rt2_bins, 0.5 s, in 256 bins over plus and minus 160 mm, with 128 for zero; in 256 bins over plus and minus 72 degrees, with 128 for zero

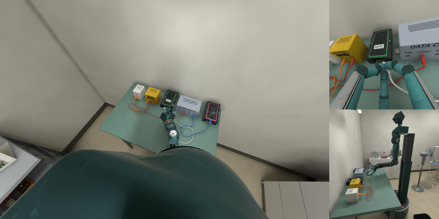R 493 230 91, 78 33 -54, -10 -78 -62, 0, tips 0 -3 150, 9 5 152, -9 5 151. Base. Head 30 57. Camera 90 35 783, 47 27 -84, 50 -87 0

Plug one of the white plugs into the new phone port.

0 127 132 123 106 105 110 232 128 128 128 128 129 128 129 129 128 128 128 128 128 128
